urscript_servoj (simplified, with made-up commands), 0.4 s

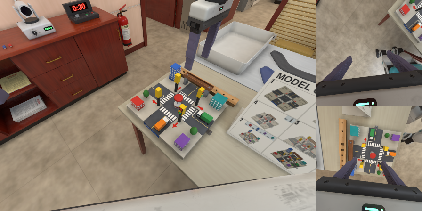R joints 112 34 -99 82 -73 95 9, 518 -192 1084, 1 1 -100, -61 79 0, 88. L joints -7 123 31 113 129 -95 36, 341 334 1163, 0 0 -100, 0 -100 0, 128. Torso joints 385. Base. Camera 144 -9 1346, 60 -8 -80, -13 -99 0
right: servoj([1.9498, 0.5973, -1.7267, 1.4267, -1.2713, 1.6655, 0.1653])
right: rq_move(79)
left: servoj([-0.1269, 2.1476, 0.5399, 1.9643, 2.2460, -1.6569, 0.6236])
left: rq_move(0)
set_torso([0.385])
set_base([0.000, 0.000, 0.0000])

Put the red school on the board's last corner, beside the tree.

right: servoj([2.0194, 0.7254, -1.7570, 1.4404, -1.2605, 1.7253, 0.0524])
right: rq_move(0)
left: servoj([-0.1267, 2.1500, 0.5411, 1.9619, 2.2473, -1.6588, 0.6228])
set_torso([0.384])
set_base([0.000, 0.000, 0.0003])
